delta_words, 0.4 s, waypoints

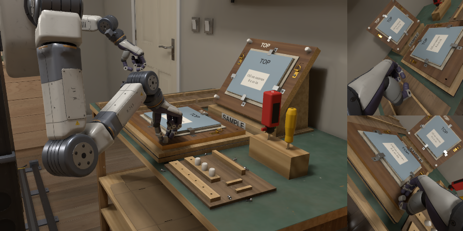R -28 423 1109, 0 100 0, 68 0 73, 21, tips 15 29 124, 24 65 125, 6 65 125, -10 40 66, -22 39 60. L -165 290 1519, 0 100 0, -100 0 -1, 5, tips 18 -33 106, 18 -61 108, 6 -43 74, -10 -40 66, -21 -39 60. Base. Camera 493, 0 30 95, 100 0 0

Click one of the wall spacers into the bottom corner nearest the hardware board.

R up 1 tipaway 0 close 10t500504500i500494500m500494500r500500499l500500500 L right 0 open 1t500500500i500501499m500500500r500501500l500500500 B500501500
